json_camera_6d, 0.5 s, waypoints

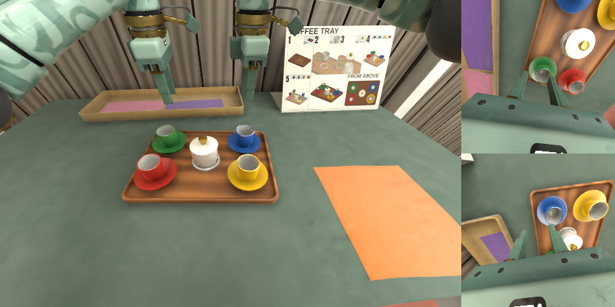R 44 -165 402, 0 68 74, 10 73 -67, 40. L -155 -151 388, 1 66 75, 10 74 -66, 40. Base. Head -6 46. Camera 344, 0 -70 -72
{"right": {"position": [0.044, -0.165, 0.402], "rotation": [0.995, -0.073, 0.068, 0.100, 0.733, -0.672], "gripper": 0.040}, "left": {"position": [-0.155, -0.151, 0.388], "rotation": [0.995, -0.077, 0.061, 0.098, 0.743, -0.662], "gripper": 0.040}, "base": [0.000, 0.000, 0.000], "head": [-0.099, 0.801]}

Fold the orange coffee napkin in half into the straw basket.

{"right": {"position": [0.044, -0.165, 0.403], "rotation": [0.995, -0.072, 0.070, 0.100, 0.733, -0.672], "gripper": 0.040}, "left": {"position": [-0.155, -0.151, 0.389], "rotation": [0.995, -0.076, 0.062, 0.099, 0.743, -0.662], "gripper": 0.040}, "base": [-0.002, -0.132, 0.002], "head": [-0.098, 0.801]}
